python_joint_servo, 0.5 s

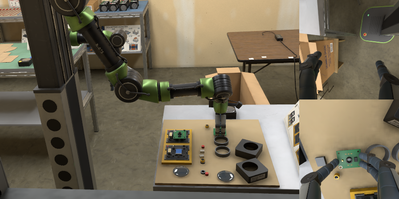R joints -6 20 72 40 -86 97, 588 -96 964, 1 0 -100, -3 -100 0, 47, tips 0 -33 145, 12 32 147, -12 32 147. L joints 0 -57 145 0 -108 0, 137 221 1031, 34 0 -94, -94 0 -34, 126, tips 0 75 145, 12 -74 147, -12 -74 147. Torso joints 811. Base. Camera 489 -1397 1762, -13 88 -45, 99 11 -6
right.servo_j([-0.107, 0.347, 1.261, 0.692, -1.507, 1.693])
right.gripper.move(0.047)
right.move_thumb(0.000, -0.033, 0.145)
right.move_index(0.012, 0.032, 0.147)
right.move_middle(-0.012, 0.032, 0.147)
left.servo_j([0.004, -0.992, 2.524, 0.000, -1.886, -0.007])
left.gripper.move(0.126)
left.move_thumb(0.000, 0.075, 0.145)
left.move_index(0.012, -0.074, 0.147)
left.move_middle(-0.012, -0.074, 0.147)
torso.move(0.811)
base.move(0.000, 0.000, 0.000)

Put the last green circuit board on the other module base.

right.servo_j([-0.107, 0.348, 1.256, 0.692, -1.504, 1.692])
right.gripper.move(0.026)
right.move_thumb(0.000, -0.026, 0.145)
right.move_index(0.012, 0.029, 0.146)
right.move_middle(-0.012, 0.029, 0.146)
left.servo_j([0.007, -0.991, 2.524, -0.001, -1.887, -0.010])
